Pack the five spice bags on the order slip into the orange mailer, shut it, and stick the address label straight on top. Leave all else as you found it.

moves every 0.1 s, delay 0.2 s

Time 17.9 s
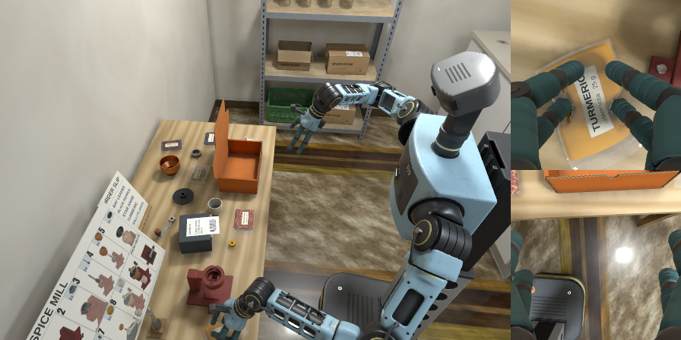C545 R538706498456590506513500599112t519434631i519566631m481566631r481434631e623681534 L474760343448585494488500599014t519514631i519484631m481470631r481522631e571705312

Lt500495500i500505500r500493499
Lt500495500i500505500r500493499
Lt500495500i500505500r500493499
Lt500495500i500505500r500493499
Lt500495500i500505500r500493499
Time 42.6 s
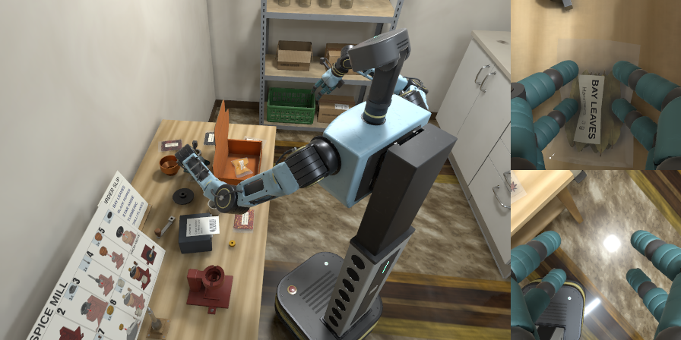C545 R571699569469589534573500568055t519465631i519535631m481535631r481465631e657683541 L438760511505584554600500492024t519520631i519479631m481477631r481522631e483706420

Lt500495500i500505500m500506500r500494500
Lt500495500i500505500m500506500r500494500
Lt500495500i500505500m500507499r500494500
Lt500495500i500505500m500507499r500494499
L501500499500500500500t500495500i500505500m500508499r500493499
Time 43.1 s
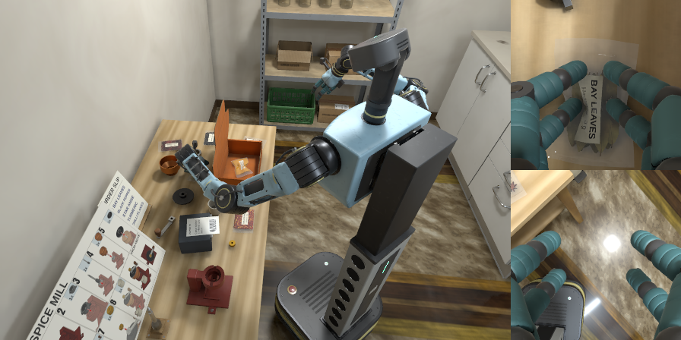C545 R571699569469589534573500568055t519465631i519535631m481535631r481465631e657683541 L438759511504584554600500492010t519513631i519486631m481480632r481517632e483706420

Lt500495500i500505500m500507499r500493499
Lt500495500i500505500m500506500
Lt500494500i500505500m500506500r500494500
Lt500494500i500506500m500507500r500494500
L500499499t500495499i500507499m500508499r500493499
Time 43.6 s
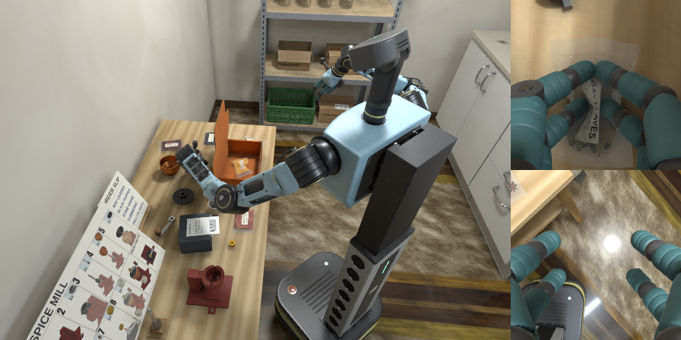C545 R571699569469589534573500568055t519465631i519535631m481535631r481465631e657683541 L438759511504584554600500492000t519506632i519492631m481486632r481511632e483706420

Li500508499m500509499r500492499
Li500508498m500507498r500492498
Lt500493497i500510496m500508497r500493497
Lt500489495i500515493m500513494r500487494
Lt500487493i500519490m500517491r500483491
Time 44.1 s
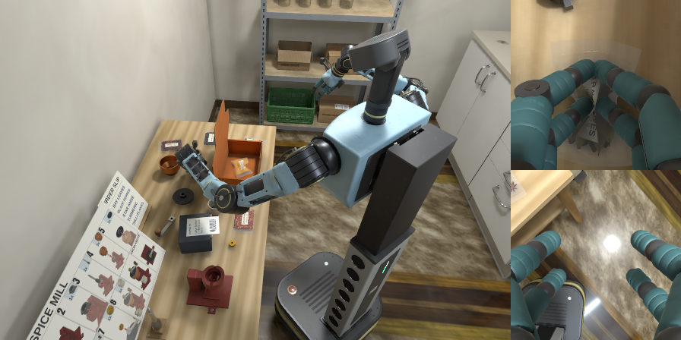C545 R571699569469589534573500568055t519465631i519535631m481535631r481465631e657683541 L438759511504584554600500492000t519505633i519492634m481490633r481508633e482706420

hold
Lm500516492
hold
hold
L501497500
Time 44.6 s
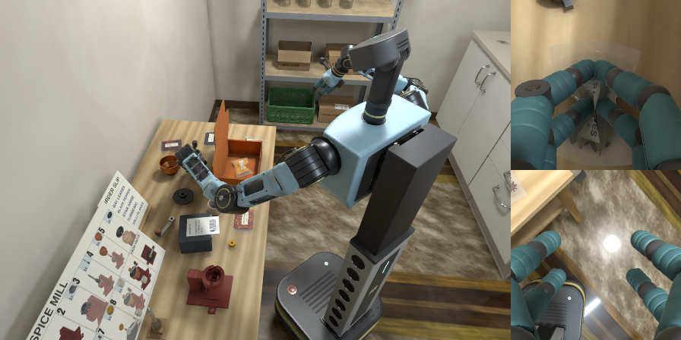C545 R571699569469589534573500568055t519465631i519535631m481535631r481465631e657683541 L438759510504584554600500492000t519504632i519493633m481491632r481508633e482706420

L501490500
L501480499
L500469497
L500458492
L499449487e487487483
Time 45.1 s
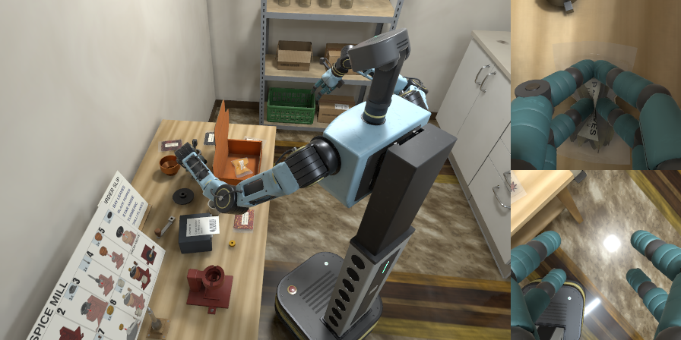C545 R571699569469589534573500568055t519465631i519535631m481535631r481465631e657683541 L438757511504584554600500492000t519504632i519493633m481491632r481508633e482705420

L499447484e487485481
L499450483
L500459485
L501469488
L501479492
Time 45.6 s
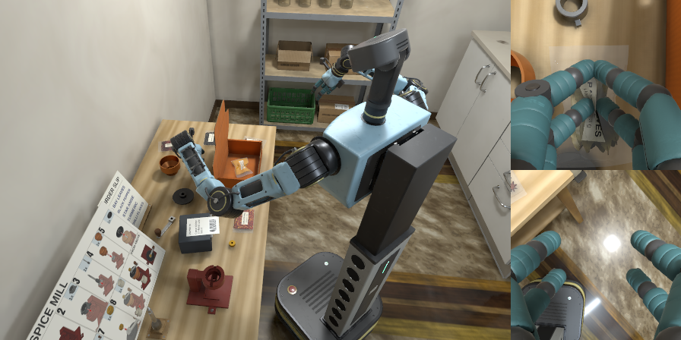C545 R571699569469589534573500568055t519465631i519535631m481535631r481465631e657684541 L438738506504584554600500492000t519504632i519493633m481492631r481508633e478701413

hold
hold
hold
hold
hold
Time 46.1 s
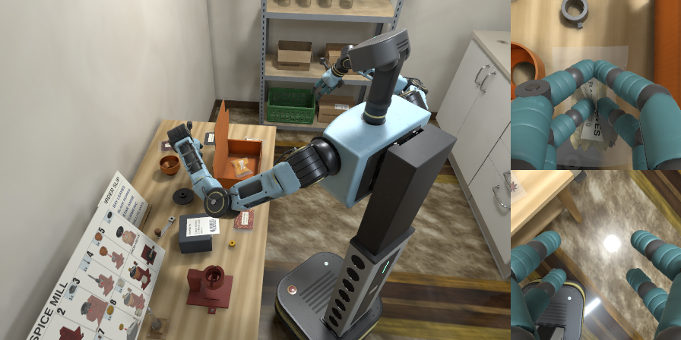C545 R571699569469589534573500568055t519465631i519535631m481535631r481465631e657684541 L438730503504584554600500492000t519504632i519493633m481492631r481508633e476699410

hold
hold
hold
hold
hold
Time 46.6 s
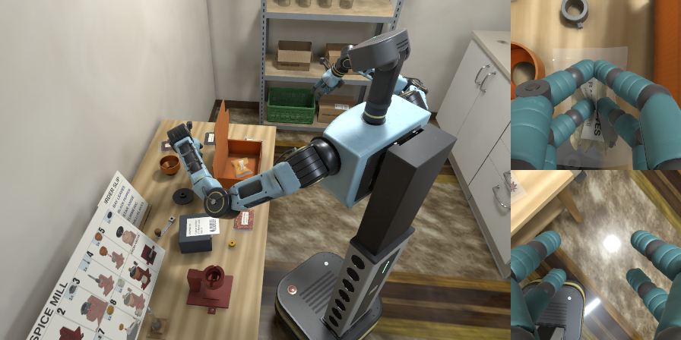C545 R571699569469589534573500568055t519465631i519535631m481535631r481465631e657684541 L438730503504584554600500492000t519504632i519493633m481492631r481508633e476698410

hold
hold
hold
hold
hold
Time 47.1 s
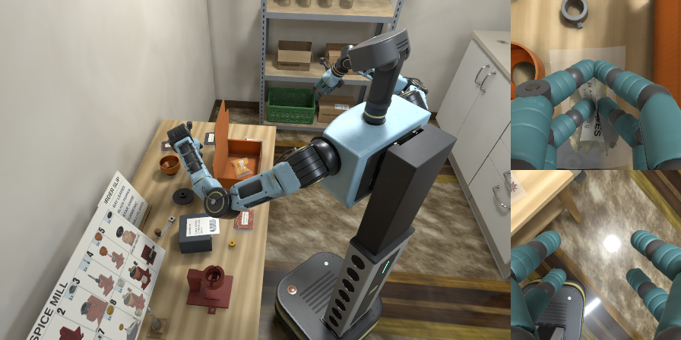C545 R571699569469589534573500568055t519465631i519535631m481535631r481465631e657684541 L438730503504584554600500492000t519504632i519493633m481492631r481508633e476698410

hold
hold
hold
hold
hold
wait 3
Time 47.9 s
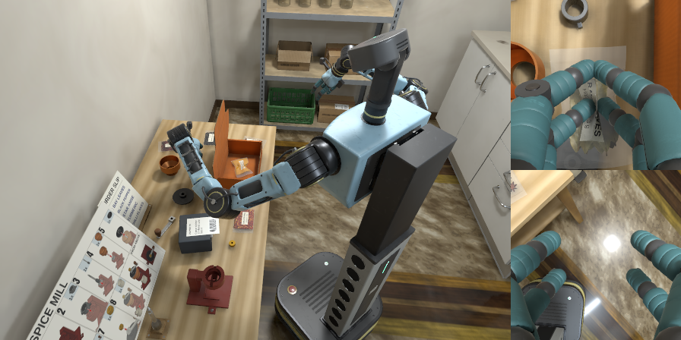C545 R571699569469589534573500568055t519465631i519535631m481535631r481465631e657684541 L438730503504584554600500492000t519504632i519493633m481493631r481508633e476698410

hold
hold
hold
hold
hold
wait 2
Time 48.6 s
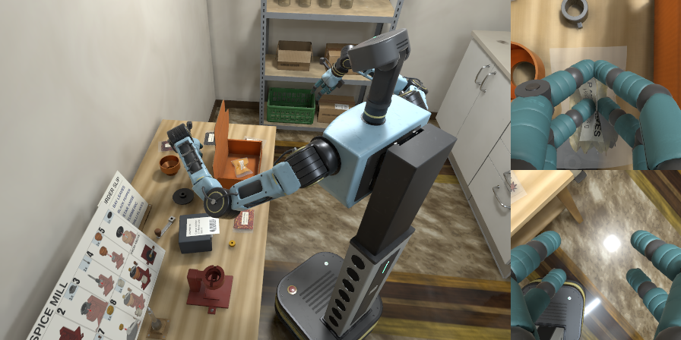C545 R571699569469589534573500568055t519465631i519535631m481535631r481465631e657684541 L438730503504584554600500492000t519504632i519493633m481493631r481508633e476698410

hold
hold
hold
hold
hold
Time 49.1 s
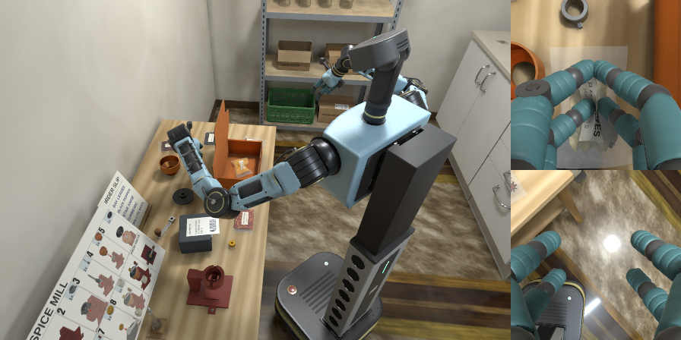C545 R571699569469589534573500568055t519465631i519535631m481535631r481465631e657684541 L438730503504584554600500492000t519504632i519493633m481493631r481508633e476698410

hold
hold
hold
hold
hold
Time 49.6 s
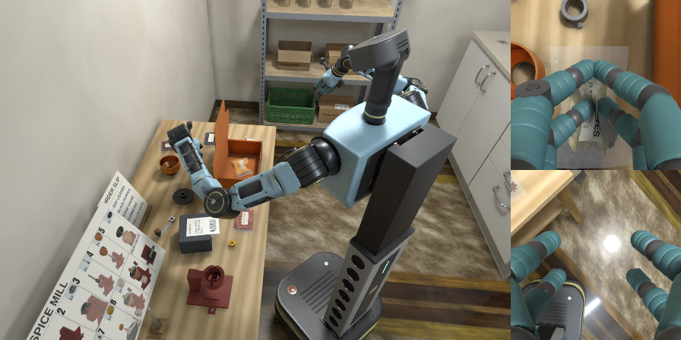C545 R571699569469589534573500568055t519465631i519535631m481535631r481465631e657684541 L438730503504584554600500492000t519504632i519493633m481493631r481508633e476698410

hold
hold
L501499492
L502499483500499500500
L504499469
L505499457499499500500
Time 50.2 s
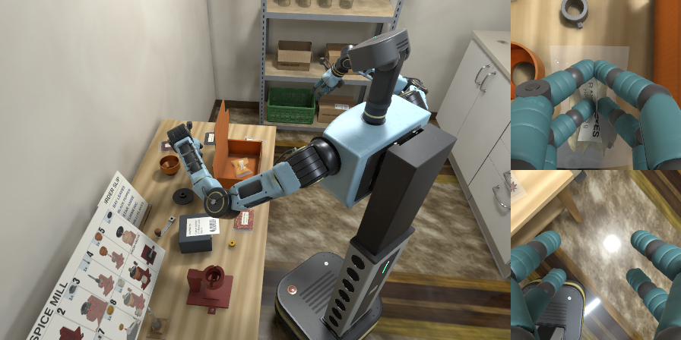C545 R571699569469589534573500568055t519465631i519535631m481535631r481465631e657684541 L438730503504584554600500492000t519504632i519493633m481493631r481508633e476698410

L507500444499499500500
L508500436499498500500
L509499431499498500500
L511498431498498500500
L516498432e528489445
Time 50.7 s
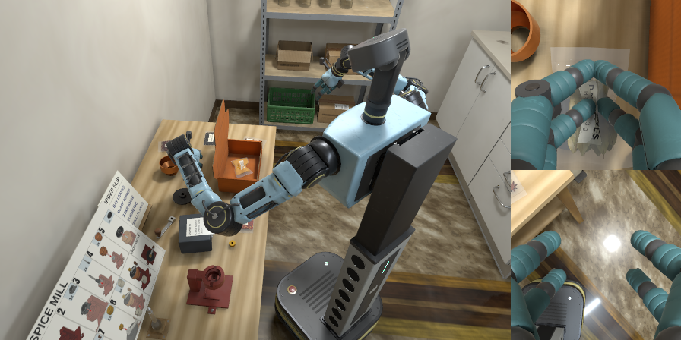C545 R571699569468589534573500568055t519465631i519535631m481535631r481465631e657684541 L439730485503584554600500494000t519504632i519493633m481493631r481508633e478696391

L522499435498499499500e538505454
L532499439498499499500
L542499446497498500500
L553499459497497500500
L561500474497497500500
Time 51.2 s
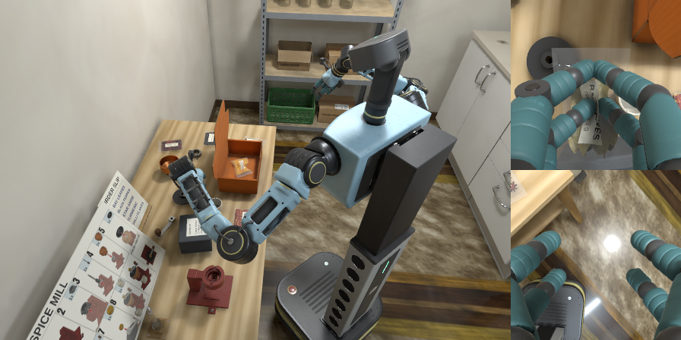C545 R571699569469589534573500568055t519465631i519535631m481535631r481465631e657684541 L446730459502585553600500497000t519504632i519493633m481493631r481508633e491694369

L563500493497497500500m500514494
L560500512
R501500500 L550500532498498499500
L539499549498498499500
L526499560499498499500
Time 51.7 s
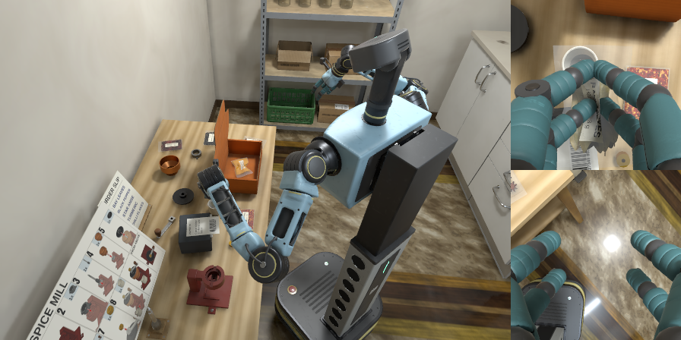C545 R571699569469589534573500568055t519465631i519535631m481535631r481465631e657684541 L469730450499587550600501501000t519504632i519493633m481493631r481508633e510700360

L517499566499498499500
L509499567499498500500
L505499567499497500500e455506566
L503499567
L504499568500498500500
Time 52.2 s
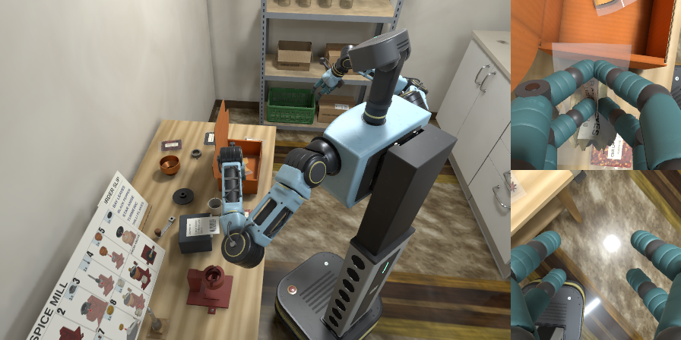C545 R571699569469589534573500568055t519465631i519535631m481535631r481465631e657684541 L480730474499588548600500503000t519504632i519493633m481493631r481508633e490697373

L505502563500499501500
L505509554500499501500
L504523538
L503536523
L501547511
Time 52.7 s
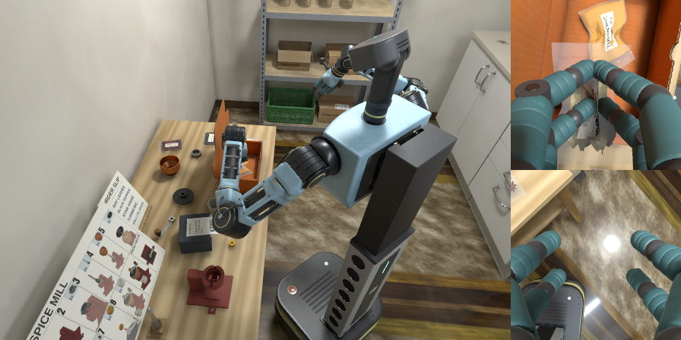C545 R571699569469589534573500568055t519465631i519535631m481535631r481465631e657683541 L481731499497589546600500507000t519504632i519493633m481493631r481508633e483706401

L501552504
L501549500
L500541499
L500531499
L500523499
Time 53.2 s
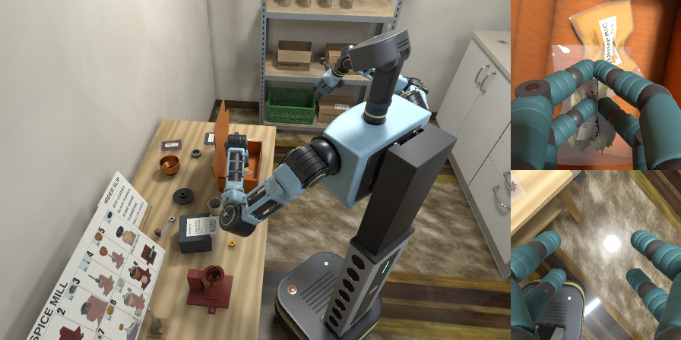C545 R572699569469589534573500568055t519465631i519535631m481535631r481465631e657683541 L482749505497589546600500507000t519504632i519493633m481493631r481508633e488711404

L500514499
L501507499
hold
hold
hold
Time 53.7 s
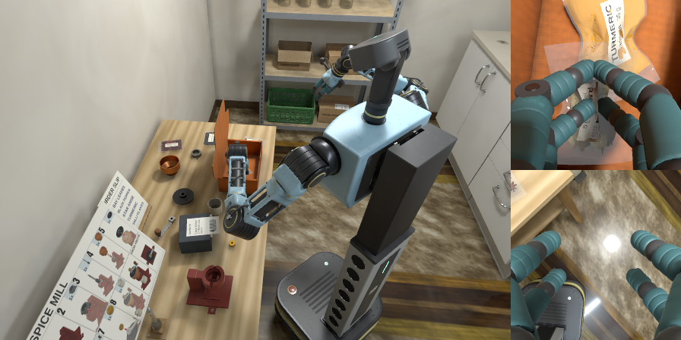C545 R572699569469589534573500568055t519465631i519535631m481535631r481465631e657683541 L482758505497588547600500507000t519504632i519493633m481493631r481508633e490713403

hold
hold
hold
Lt500489495i500517491m500512494r500484492
L500499500t500500498i500505496m500502498r500495496
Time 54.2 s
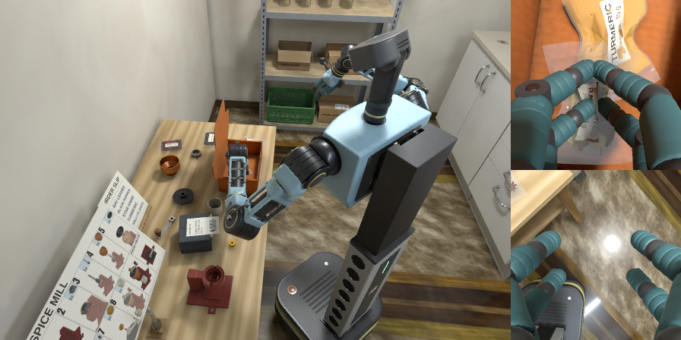C545 R572699569469589534573500568055t519465631i519535631m481535631r481465631e657683541 L482758505497588546600500507000t519504632i519493633m481493631r481508633e490713403

Lt500512499i500487498m500486500r500512498
L500497499t500523499i500478498m500477500r500521498
L500491499t500519499i500478499m500476500r500524499
L500483498t500516500m500481500r500516500
L500471495t500508500m500492500r500507500
L501460490m500499500
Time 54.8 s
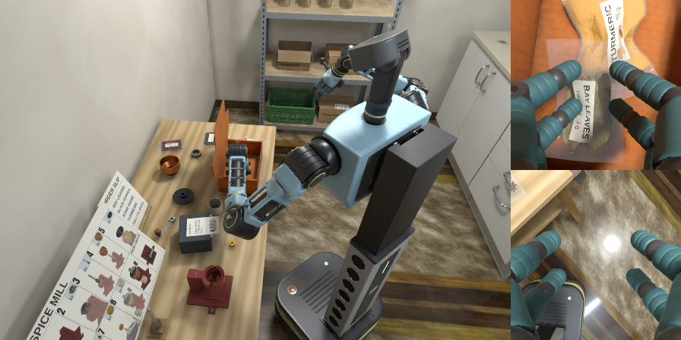C545 R571699569469589534573500568055t519465631i519535631m481535631r481465631e657683541 L482757505497589546600500507028t519522631i519477631m481476631r481523631e490713403

L502449483500501500500e484484491
L505443476499503500500
L510442469499508500500
L514445462498512500500
L516449457497514500500
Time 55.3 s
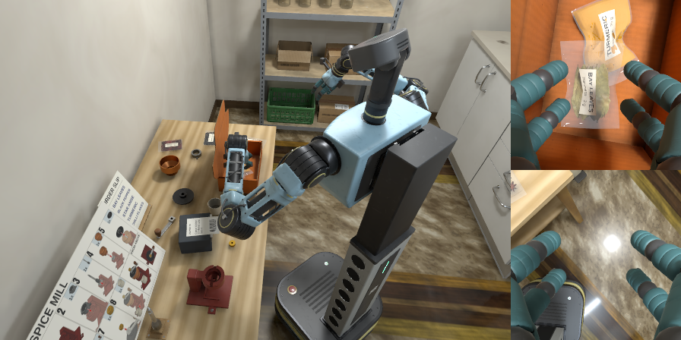C545 R572699569469589534573500568055t519465631i519535631m481535631r481465631e657683541 L482741501497588547600501506043t519530631i519470631m481469631r481530631e485709400

L513452454496511500500
L505455456497502499500
L495459459497491499500
L488465466498483499500
L483471472498479500500
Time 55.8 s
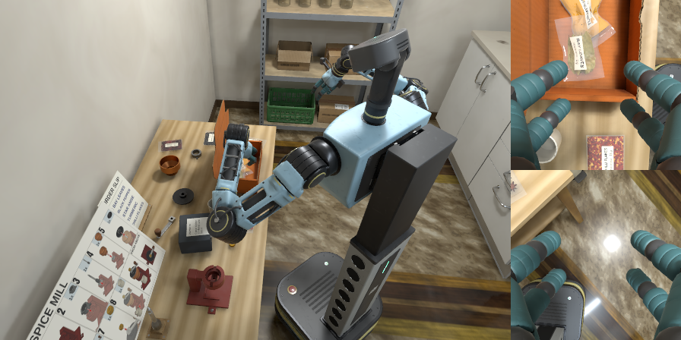C545 R571699569468589534573500568055t519465631i519535631m481535631r481465631e657684541 L487720485502590544600501493043t519530631i519470631m481469631r481530631e480697389

L482477478499477500500
L480480481499476500500
L480482483500476500500
L480483484500476500500
L481484485500476500500
